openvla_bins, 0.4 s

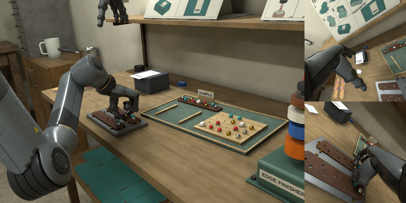R -83 52 937, 12 92 37, 80 -32 51, 0, tips 17 33 107, 25 56 110, 6 44 64, -14 43 57. L -134 -272 954, 8 93 35, -57 33 -75, 96, tips 17 13 122, 29 -106 123, 6 -107 125, -18 -107 121. Camera 392, -8 -93 -35

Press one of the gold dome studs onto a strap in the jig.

130 119 123 128 126 127 22 128 125 128 128 134 128 128 128 131 128 127 130 128 128 128 128 128 128 255 128 128 128 128 128 128 128 128 128 128 128 128
